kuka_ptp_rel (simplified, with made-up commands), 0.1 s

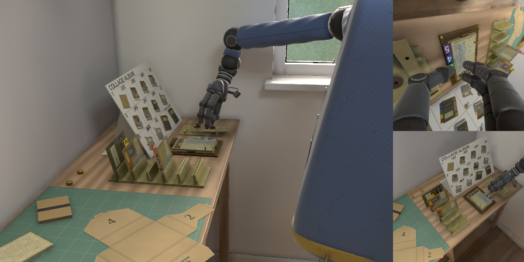R joints 85 67 -96 74 -69 41 6, 775 -552 76, 5 65 -75, -11 75 65, 16, tips 0 -20 177, 15 19 178, -15 18 178. Torso joints 672. Base. Camera -86 861 654, 51 -79 -35, -85 -53 -2

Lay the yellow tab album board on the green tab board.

PTP_REL {A1 0.42, A2 -0.12, A3 -0.11, A4 0.96, A5 -0.27, A6 -0.39, A7 -1.33}
GRIP(15.8)
